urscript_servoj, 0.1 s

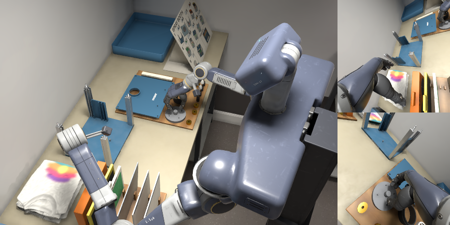R joints 80 46 -81 84 64 -60 -33, 493 -348 871, 0 0 -100, 89 46 0, 33, tips 15 23 124, 24 70 125, 6 71 125, -10 40 66, -21 39 59. L joints 41 65 -53 85 65 -84 -11, 571 188 1082, 0 0 -100, -77 63 0, 96, tips 15 12 123, 21 -106 124, 4 -106 125, -13 -107 122, -28 -104 102. Torso joints 645. Base. Camera -48 700 2055, 34 -61 -72, -88 -48 0
servoj([1.3980, 0.8017, -1.4161, 1.4621, 1.1247, -1.0414, -0.5778]) # right
rq_move(168) # right
set_thumb([0.015, 0.023, 0.124]) # right
set_index([0.024, 0.070, 0.125]) # right
set_middle([0.006, 0.071, 0.125]) # right
set_ring([-0.010, 0.040, 0.066]) # right
set_little([-0.021, 0.039, 0.059]) # right
servoj([0.7201, 1.1397, -0.9249, 1.4815, 1.1417, -1.4716, -0.1993]) # left
rq_move(0) # left
set_thumb([0.015, 0.012, 0.123]) # left
set_index([0.021, -0.106, 0.124]) # left
set_middle([0.004, -0.106, 0.125]) # left
set_ring([-0.013, -0.107, 0.122]) # left
set_little([-0.028, -0.104, 0.102]) # left
set_torso([0.645])
set_base([0.000, 0.000, 0.0000])

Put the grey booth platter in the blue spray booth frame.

servoj([1.3991, 0.7834, -1.4236, 1.4405, 1.1189, -1.0226, -0.5995]) # right
set_middle([0.007, 0.071, 0.125]) # right
set_little([-0.022, 0.039, 0.059]) # right
set_base([0.000, 0.000, 0.0001])
